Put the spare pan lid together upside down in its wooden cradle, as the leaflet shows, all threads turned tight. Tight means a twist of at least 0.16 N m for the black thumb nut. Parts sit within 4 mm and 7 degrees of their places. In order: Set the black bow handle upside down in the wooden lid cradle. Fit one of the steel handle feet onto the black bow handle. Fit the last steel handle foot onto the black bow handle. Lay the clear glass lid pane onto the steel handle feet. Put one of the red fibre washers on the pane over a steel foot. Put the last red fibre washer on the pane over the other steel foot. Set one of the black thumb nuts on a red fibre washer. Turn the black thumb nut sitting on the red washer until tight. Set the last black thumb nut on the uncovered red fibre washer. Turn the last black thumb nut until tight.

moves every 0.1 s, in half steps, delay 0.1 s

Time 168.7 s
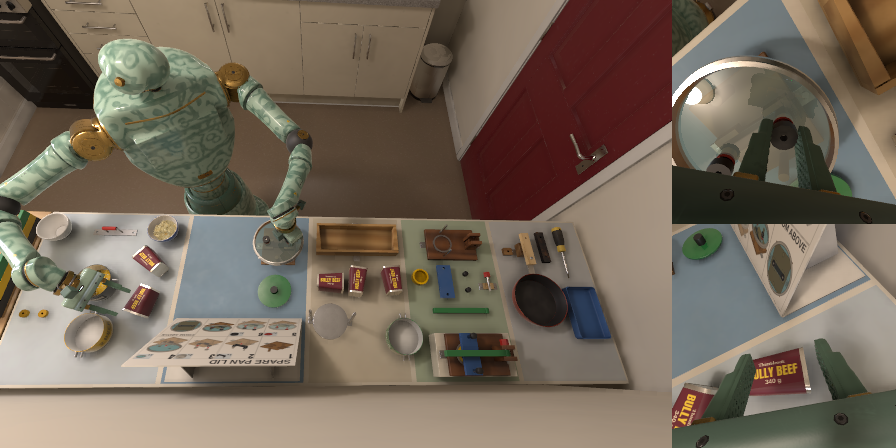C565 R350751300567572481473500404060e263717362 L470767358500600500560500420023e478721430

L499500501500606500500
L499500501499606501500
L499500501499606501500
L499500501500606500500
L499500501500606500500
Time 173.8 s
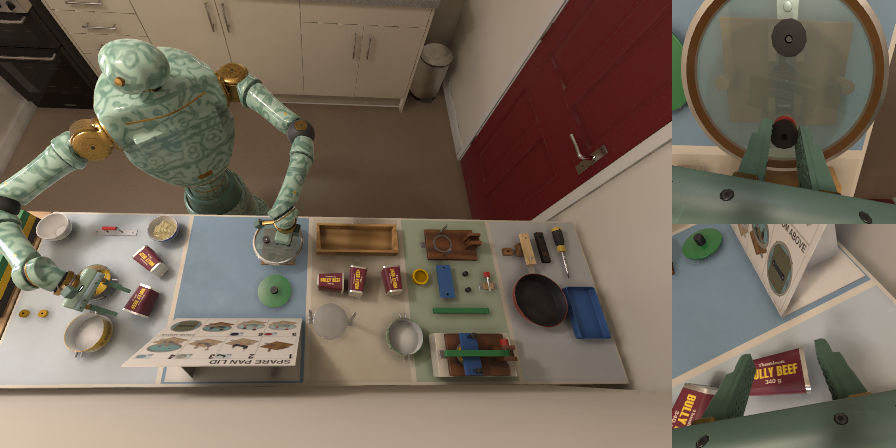C565 R350751300567572481473500404060e263717362 L470767358500600500529500596024e480708430

L500500500500614500500
L500500500500614500500
L500500503500614500500
L500500503500614500500
L500500503500614500500
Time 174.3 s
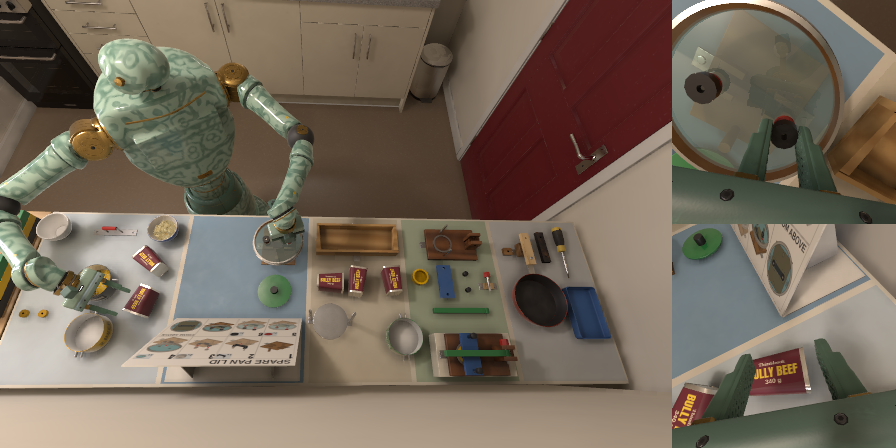C565 R350751300567572481473500404060e263717362 L470767358501600500597499523024e480714430

L500500500500614500500
L500500500500614500500
L501500501500614500500
L501500501500614500500
L501500501500614500500
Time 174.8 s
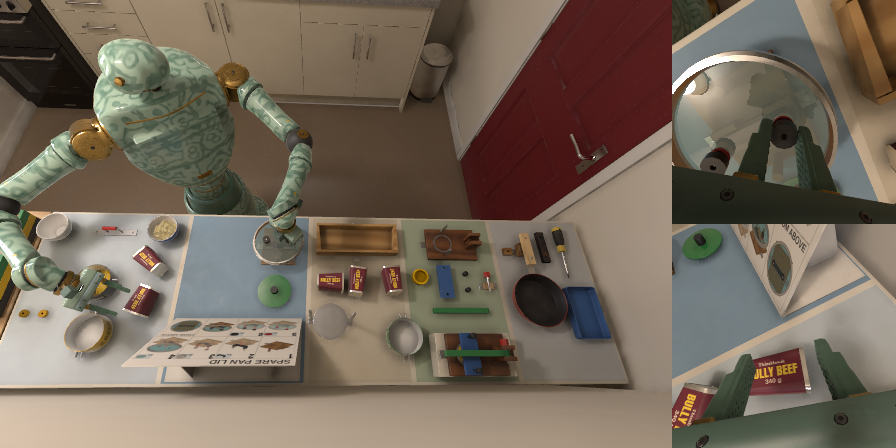C565 R350751300567572481473500404060e263717362 L469767358500600500569500428024e478719430

L501500501500614500500
L501500501500612500500
L500500500500614500500e489526497
L500500500500614500500
L500500500500614500500
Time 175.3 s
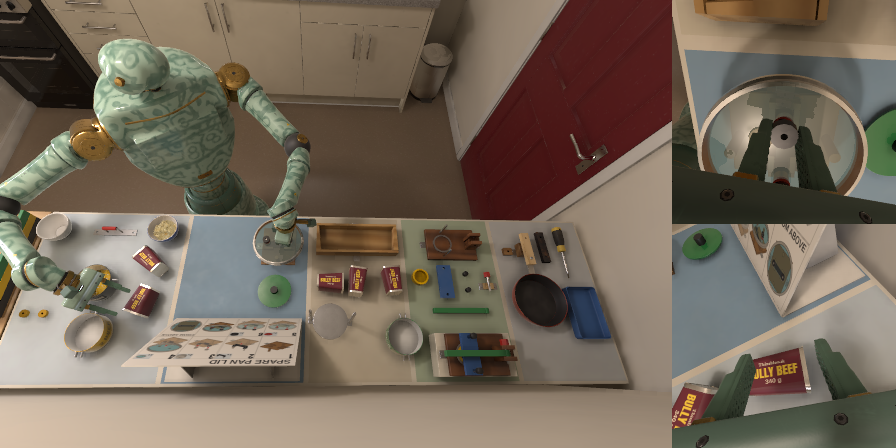C565 R350751300567572481473500404060e263717362 L469767358500600500472501404024e476725429

L500500500499612501500
L500500500497614500500
L500500500497614500500
L500502500500614500500
L500502500500614500500
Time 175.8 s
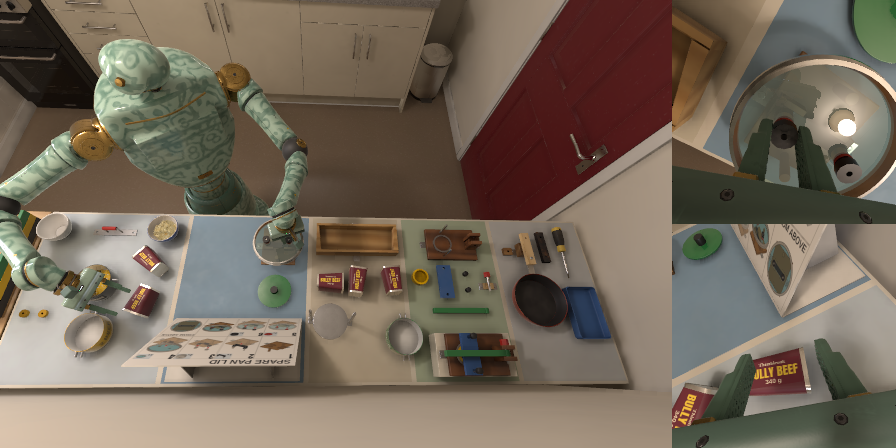C565 R350751300567572481473500404060e263717362 L469767358500600500403500475024e474730429

L500502500500614500500
L500502500500614500500
L499502501500606500500e482520495
L499502501500568500500
L499500501500526500500
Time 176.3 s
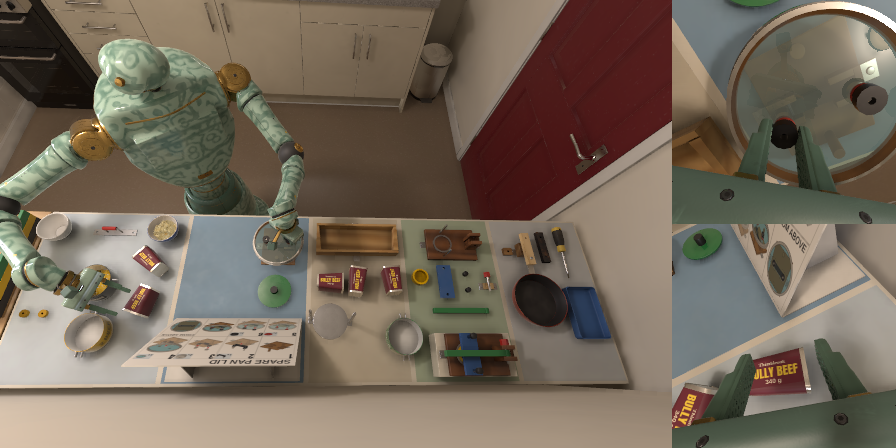C565 R350751300567572481473500404060e263717362 L470767358501600500426500567024e470734427

hold
hold
L499500501500454500510
L499500501500408500500
L500500500499388501500
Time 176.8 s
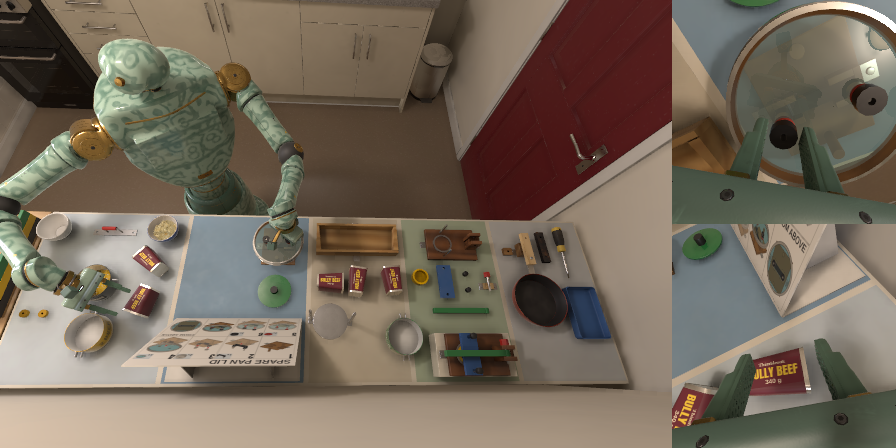C565 R350751300567572481473500404060e263717362 L469767358501600500415500553034e470734427

L500498500499388501500
L501498501500386500500
L500498500500386500500e508486503
L499500501500386500500
L499498501500386500500
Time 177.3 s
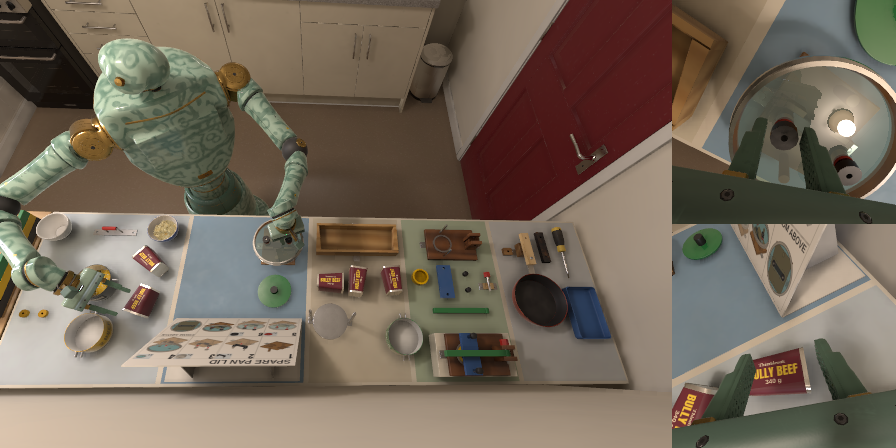C565 R350751300567572481473500404060e263717362 L469767358500600500411500455034e474729429

L501498501500386500500
L501498501500388500500
L501498501500388500500
L499498501500386500500
L499498501500386500500
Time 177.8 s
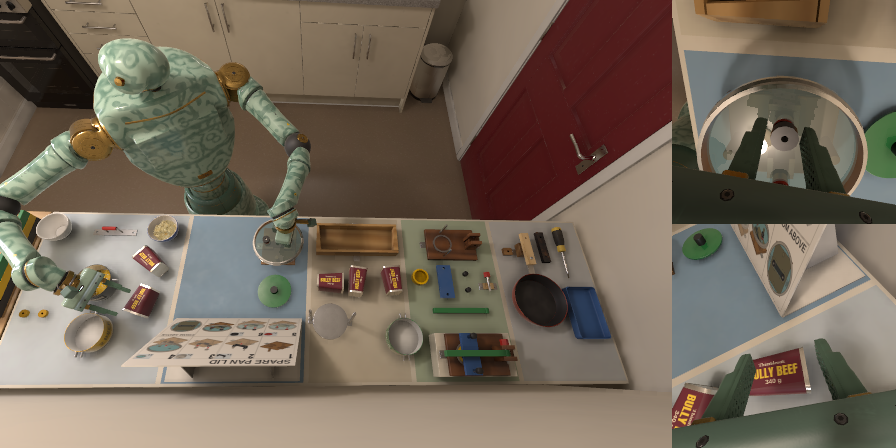C565 R350751300567572481473500404060e263717362 L470767358501600500494500400034e476724430

L500498500500386500500
L500500500500386500500e504488502
L500500503500386500500
L500500503500388500500
L501498501500388500500
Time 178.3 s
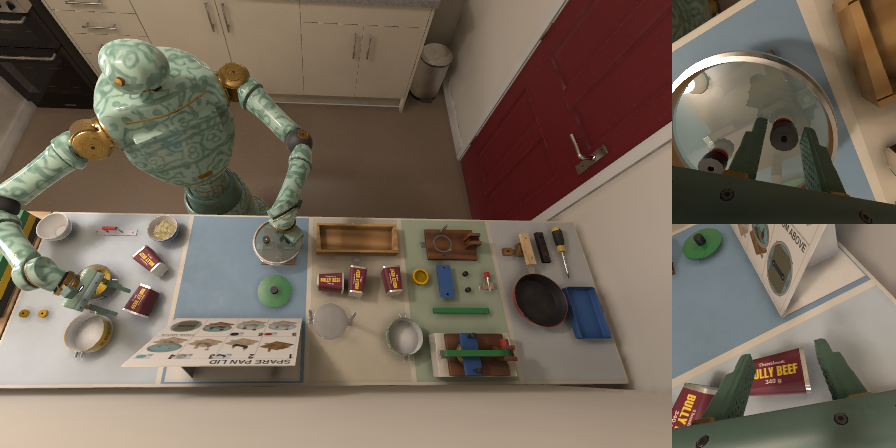C565 R350751300567572481473500404060e263717362 L470767358501600500583499444034e478720430

L500498500500386500500
L499498501500386500500
L499498501500388500500
L499498501499386501500
L500498500500386500500
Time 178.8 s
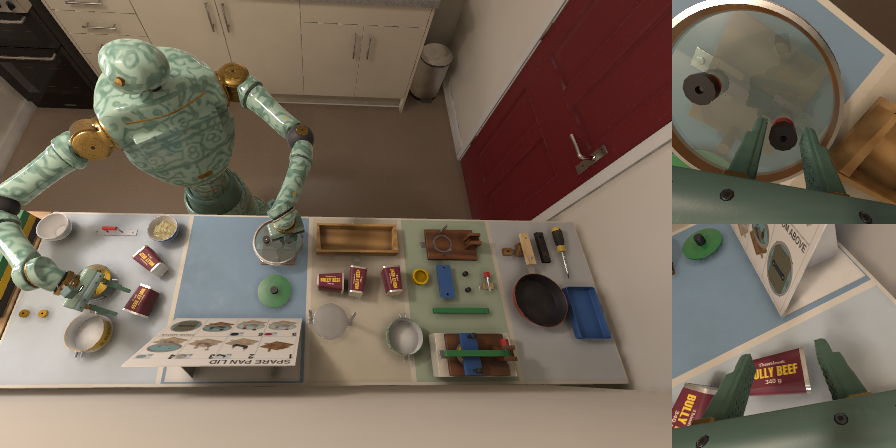C565 R350751300567572481473500404060e263717362 L470767358501600501594499533034e479714430

L500498500500386500500
L499498501500388500500
L501498501500386500500
L501498501500386500500
L500498500500402500486
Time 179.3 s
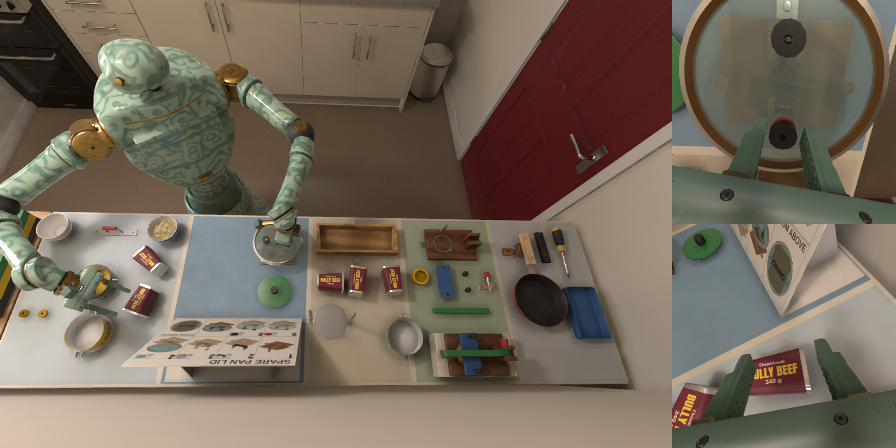C565 R350751300567572481473500404060e263717362 L470767358500600501509499600034e480709430

L499498501500478500500
L499500501499562501500
L499500501499606501500
L499500501500616500495
L499500501500614500500
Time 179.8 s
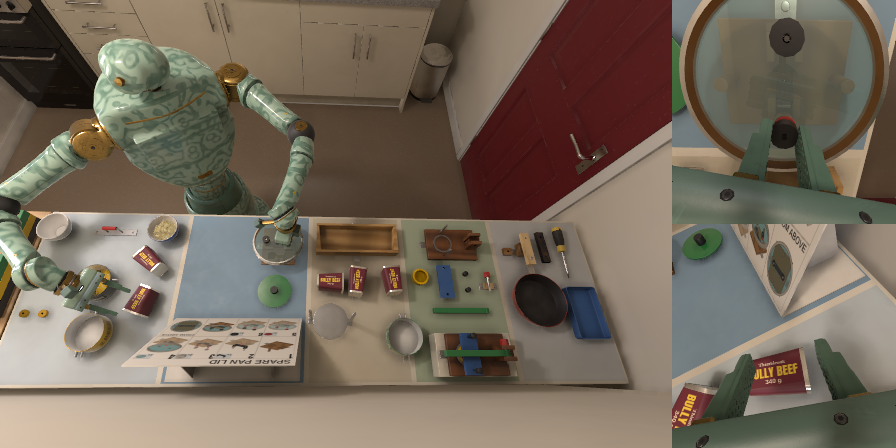C565 R350751300567572481473500404060e263717362 L470767358500600500531500595023e480709430

L500500500500614500500
L501500501500614500500
L500500503500614500500
L500500503500614500500
L500500500500614500500
